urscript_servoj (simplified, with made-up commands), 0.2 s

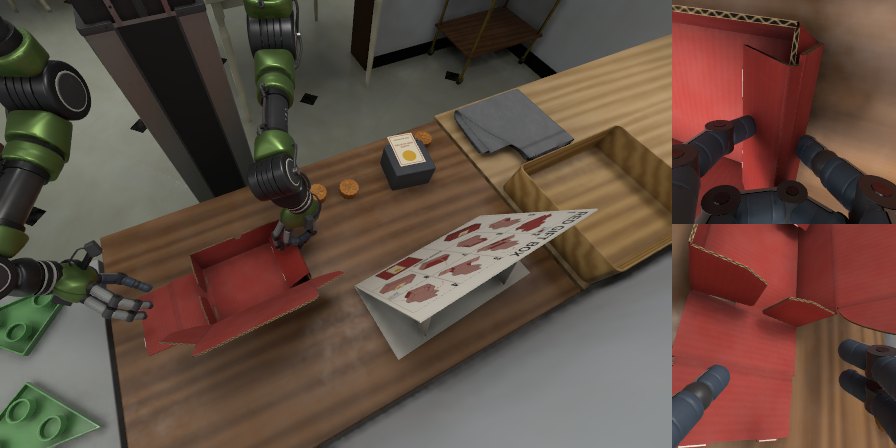R joints 25 -11 99 18 -107 -54, 398 -215 108, 41 64 -64, 77 13 63, 76, tips 0 -47 146, 12 46 147, -12 46 146. L joints -21 -11 99 -23 -90 -62, 397 113 62, 16 -30 -94, -3 95 -31, 1, tips 0 16 149, 12 -27 151, -12 22 97. Torso joints 760. Base. Camera 700 57 736, -41 23 -88, 43 90 3
right: servoj([0.4336, -0.1907, 1.7237, 0.3158, -1.8703, -0.9511])
right: rq_move(101)
right: set_thumb([0.000, -0.047, 0.146])
right: set_index([0.012, 0.046, 0.147])
right: set_middle([-0.012, 0.046, 0.146])
left: servoj([-0.3659, -0.1978, 1.7256, -0.4049, -1.5757, -1.0897])
left: rq_move(252)
left: set_thumb([0.000, 0.016, 0.149])
left: set_index([0.012, -0.027, 0.151])
left: set_middle([-0.012, 0.022, 0.097])
set_torso([0.760])
set_base([0.000, 0.000, 0.0000])

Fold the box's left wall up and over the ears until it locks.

right: servoj([0.5151, -0.1666, 1.6230, 0.4696, -1.8924, -0.8868])
right: set_thumb([0.000, -0.048, 0.146])
left: rq_move(255)
left: set_thumb([0.000, 0.002, 0.144])
left: set_index([0.012, -0.001, 0.144])
left: set_middle([-0.012, 0.022, 0.098])
set_base([0.000, 0.000, -0.0002])
